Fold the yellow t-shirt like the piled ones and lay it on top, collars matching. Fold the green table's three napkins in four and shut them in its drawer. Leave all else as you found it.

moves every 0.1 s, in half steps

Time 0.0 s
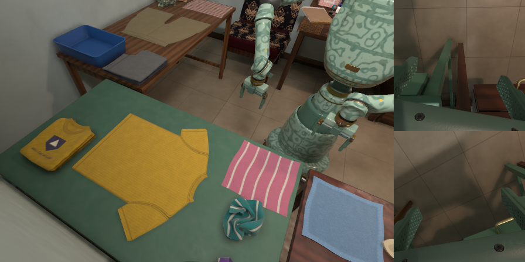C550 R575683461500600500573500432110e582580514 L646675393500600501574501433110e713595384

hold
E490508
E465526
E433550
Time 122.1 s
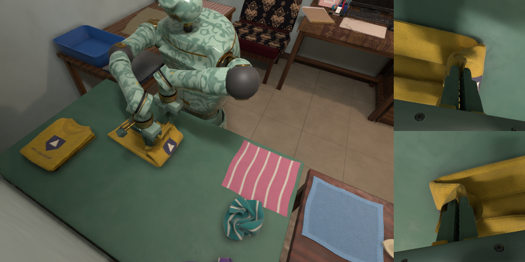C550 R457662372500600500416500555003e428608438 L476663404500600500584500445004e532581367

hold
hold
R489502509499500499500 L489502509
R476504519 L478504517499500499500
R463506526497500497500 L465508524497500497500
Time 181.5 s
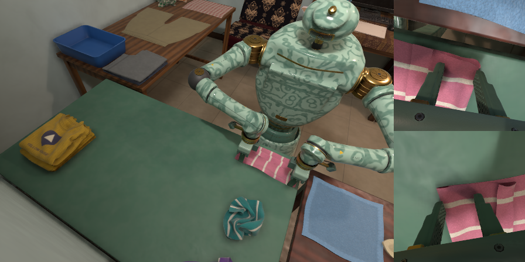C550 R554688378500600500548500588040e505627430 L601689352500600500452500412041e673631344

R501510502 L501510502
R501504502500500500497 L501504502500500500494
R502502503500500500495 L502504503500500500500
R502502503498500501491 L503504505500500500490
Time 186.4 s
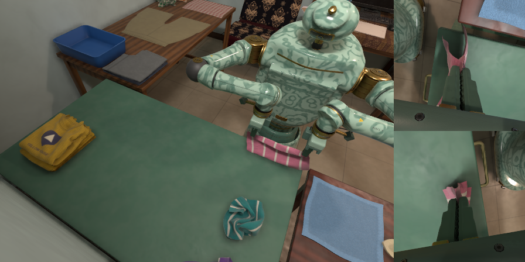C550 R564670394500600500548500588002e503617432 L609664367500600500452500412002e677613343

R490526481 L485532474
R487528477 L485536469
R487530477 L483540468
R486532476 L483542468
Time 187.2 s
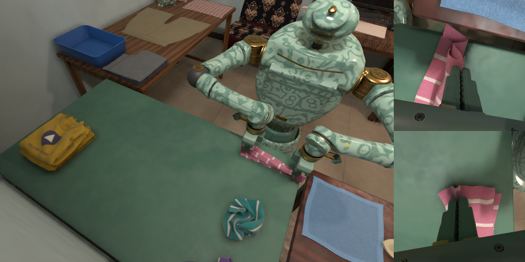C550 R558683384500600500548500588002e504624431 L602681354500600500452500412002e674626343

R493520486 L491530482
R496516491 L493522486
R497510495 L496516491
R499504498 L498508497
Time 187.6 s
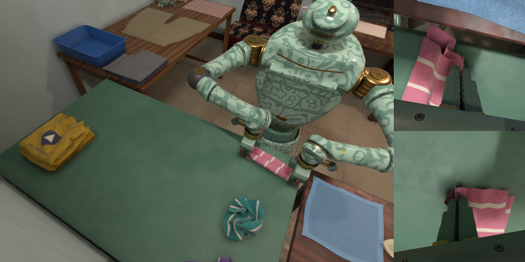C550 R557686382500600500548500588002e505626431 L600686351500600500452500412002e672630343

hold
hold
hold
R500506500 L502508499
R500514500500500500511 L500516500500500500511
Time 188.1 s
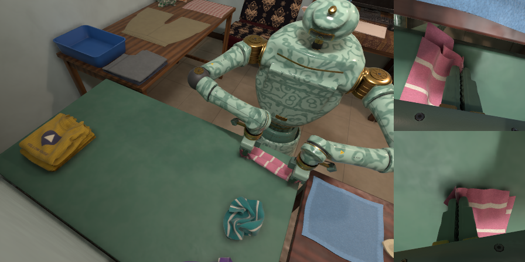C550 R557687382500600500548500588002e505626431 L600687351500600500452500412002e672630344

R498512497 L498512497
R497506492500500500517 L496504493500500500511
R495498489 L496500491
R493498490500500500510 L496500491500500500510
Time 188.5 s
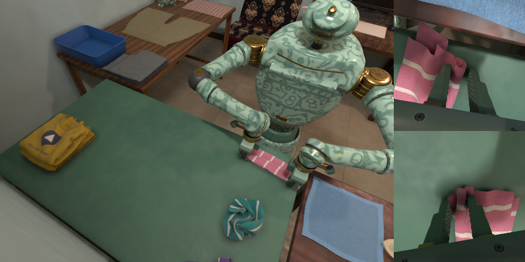C550 R556688380500600500548500588024e505627430 L599689349500600500452500412024e672632344

R493498490 L493500490
R493500490500500500510 L493500490500500500510
R495498489 L493498490
R496496491 L496496491
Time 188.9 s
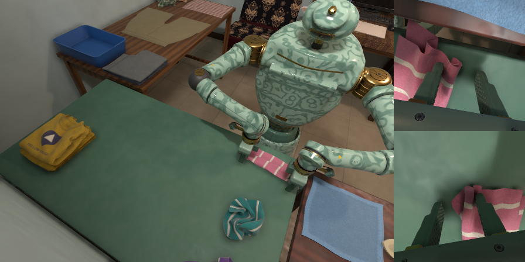C550 R555688378500600500548500588044e506627429 L598689347500600501452501412044e670632344

R497488495 L498488494
R500472500 L500472500e499490498
R501436502 L501436502
R500410500 L500410500
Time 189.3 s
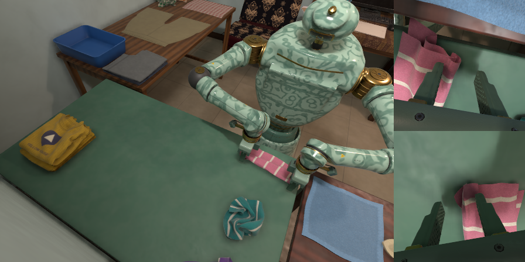C550 R555682377500600500548500588044e505623429 L598682346500600500452500412044e670628343

R499432503 L498432501
R501474502 L499474503
hold
hold
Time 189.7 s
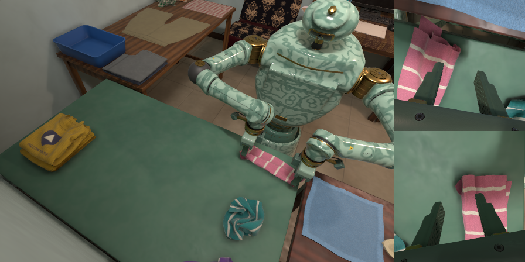C550 R555673377500600500548500588044e505618429 L597674346500600500452500412044e670623343

R502500506498484501500 L505500504498492501500
R504500509498468501500 L508502509498484501500
R504500509500460500500 L510504515500480500500
R506500508500460500500 L511504517500476500500
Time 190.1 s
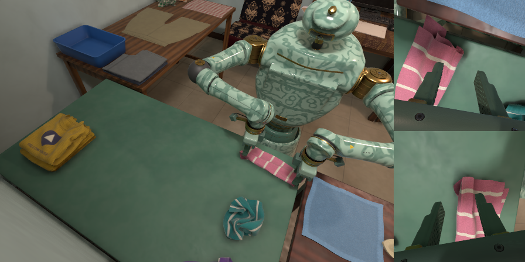C550 R555674379500600500530500595044e505617430 L599675348500600500460500408044e671622343

R506502508500460500500 L514506517500472500500
R505502511500460500500 L515506519500470500500
R505502511500460500500 L515506519500470500500
R506500508500460500500 L516508521500468500500
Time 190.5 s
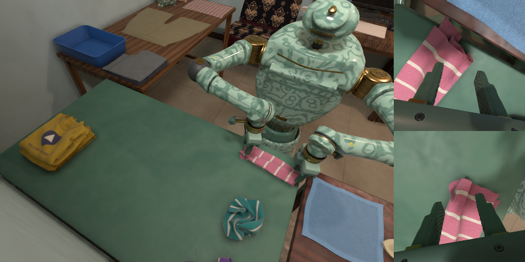C550 R556674380500600500501500600044e504616430 L602676351500600500481499402044e674621343

R506500508500460500500 L516508521500468500500
R507502510501460502500 L516506521502468499500
R505502511500460500500 L516506521502468499500
R506502508500460500500 L515506519500470500500
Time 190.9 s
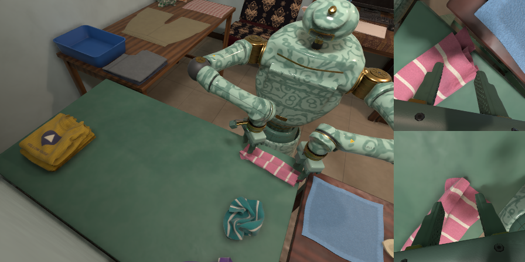C550 R557675382500600500472500596044e504614430 L605678355500600500505500400044e676619343

R504502509500462500500 L514506517500472500500
R504502509500460500500 L513506516500474500500
R504502509500460500500 L512504514500478500500
R506502508500460500500 L509502513500482500500
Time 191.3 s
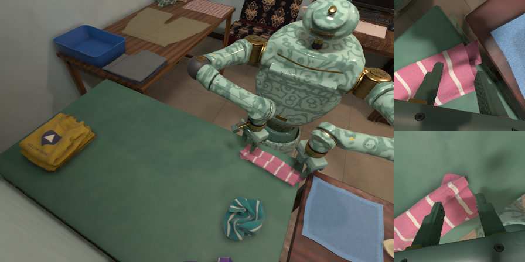C550 R558675384500600500445500584044e504613431 L608679359500600500524500403044e678618343

R506502508500460500500 L506502508500490500500
R506502508498460501500
R506502508498462501500
R506502508500462500500
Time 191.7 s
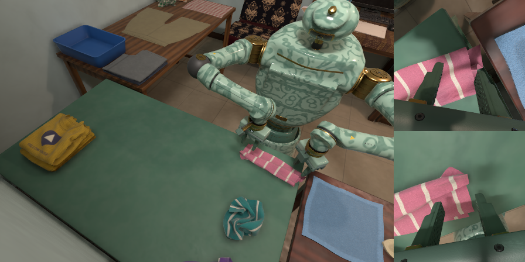C550 R559676385500600500424500565044e504612431 L608680360500600500528500404044e678618343

R504502509500460500500
R506504508500460500500
R506504508500460500500
R506502508500460500500
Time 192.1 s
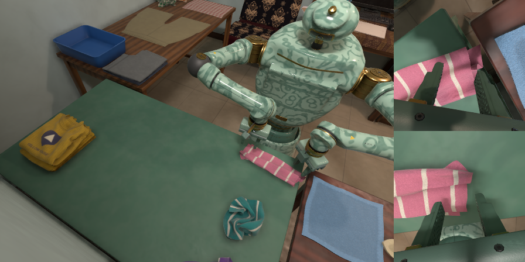C550 R560677387500600500408500539044e504611431 L608680360500600500528500404044e678618343

R506502508500460500500
R506504508500460500500
R506504508500460500500
R506504508500462500500
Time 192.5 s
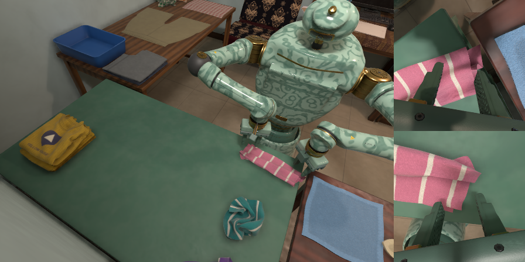C550 R561678389500600500401500511044e505610431 L608680360500600500528500404044e678618343

R506504508500462500500
R506504508500460500500
R504504507500460500500
R506502506500464500500
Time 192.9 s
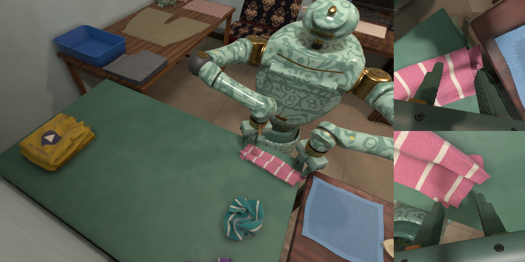C550 R562679390500600500402500482044e505609431 L608680360500600500528500404044e678618343

R503502505500476500500
hold
hold
hold
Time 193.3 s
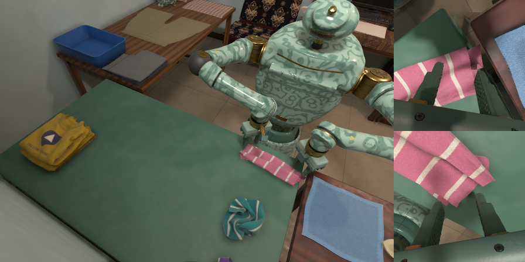C550 R562680390500600500404500471044e505608430 L608680360500600500528500404044e678618343

R506510498500506500500e504498495 L499510503500512500500
R509524496500512500500e508510487 L497524507500526500500
R511530495500512500500 L496532508500536500500
R511532495500510500500 L496532508500536500500
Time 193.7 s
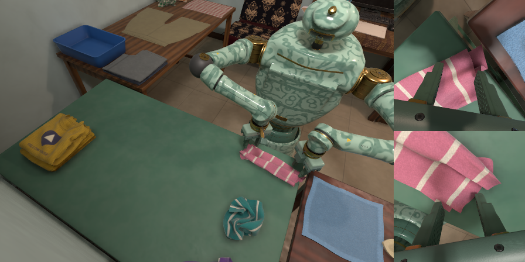C550 R564684390500600500403500477044e506610428 L608684360500600500512500401044e678622343

R508528497 L498528504500522500500
R503522501 L499524503
R501512502 L501514502
hold
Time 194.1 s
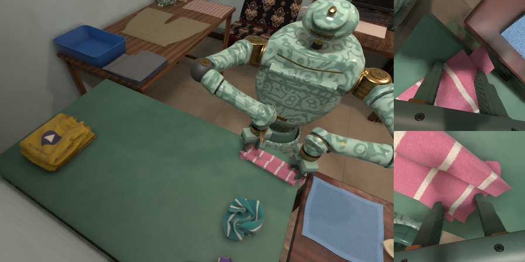C550 R565689389500600500402500480044e507614427 L607689361500600500502500400044e677626343

hold
hold
R500498500500502500492 L500502500500500500492
hold
hold
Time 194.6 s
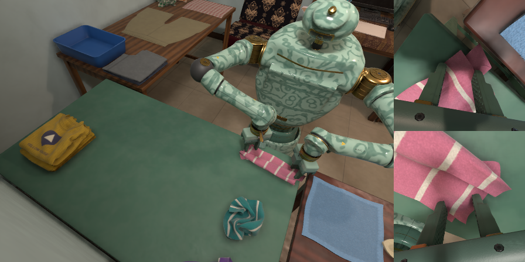C550 R565688389500600500402500480036e507614427 L607689361500600500502500400036e677626343

R501500502500500500503
R501500502500500500496 L501502502500500500495
hold
hold
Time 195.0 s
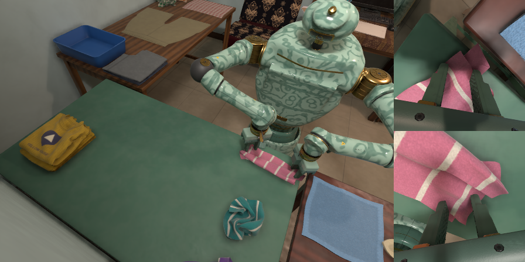C550 R565689389500600500402500481032e507614427 L607689361500600499502499400032e677626343

hold
R500498500498498501494 L501500502503500501494
hold
R500500500500500500500
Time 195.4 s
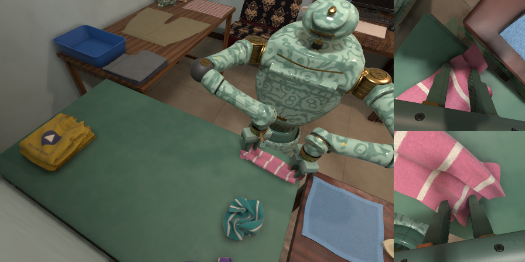C550 R565688389500600500402500480026e507614427 L607689361500600500502500400026e677626343

hold
R501498502500500500495 L501502502500500500495
hold
hold
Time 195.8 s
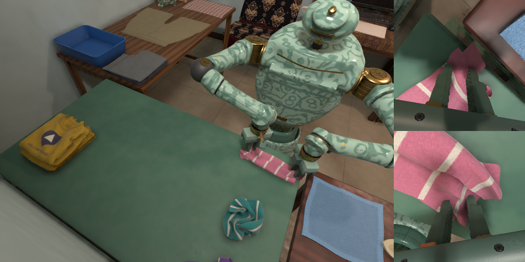C550 R565688389500600500402500480021e507614427 L607689361500600500502500400021e677626343

hold
R500500500500500500494 L499502503500500500494
hold
hold
hold
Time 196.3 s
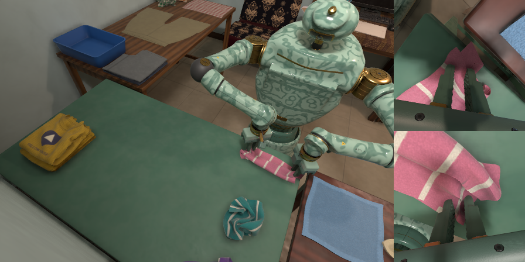C550 R565689389500600500402500480015e507614427 L607689361500600500502500400016e677626343

R501500502500500500495 L501502502500500500494
hold
hold
hold
R498498501500500500495 L501502502502500499495
